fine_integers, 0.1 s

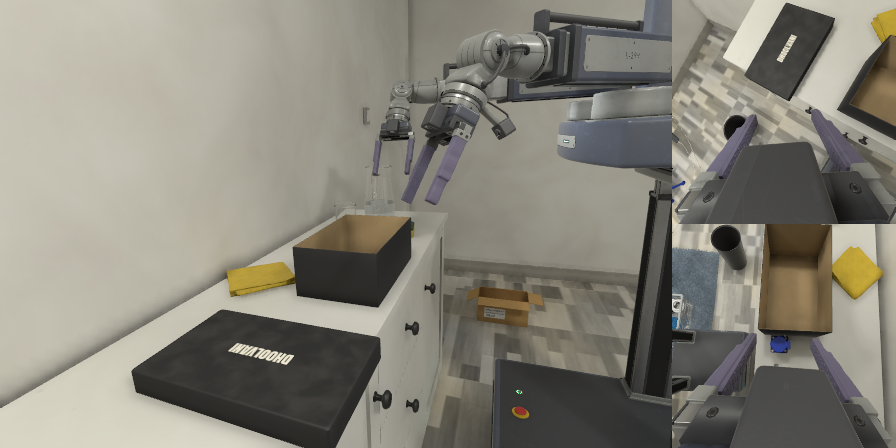R 580 124 238, 1 49 -87, 100 -4 -1, 80. L 413 563 251, 32 41 -85, 58 -80 -16, 80. Camera 302 1128 357, 40 -88 -25, -92 -40 -6
57954,12420,23835,-19746,-18933,-5004,8000,41293,56289,25112,-26455,-7900,-6356,8000

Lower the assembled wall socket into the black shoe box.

57309,13238,23994,-19247,-19258,-5215,8000,41265,57190,25325,-26320,-8343,-6710,8000
